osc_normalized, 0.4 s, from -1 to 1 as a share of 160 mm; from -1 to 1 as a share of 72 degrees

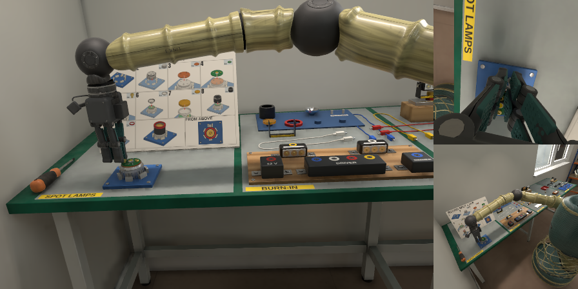R 854 269 67, 0 1 -100, 72 -70 -1, 8. Base. Camera 62 479 367, 79 -51 -35, -56 -82 -7

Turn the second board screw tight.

[0.033, -0.071, 0.000, -0.001, 0.002, -0.470, 0.68, 0.000, 0.000, 0.000]
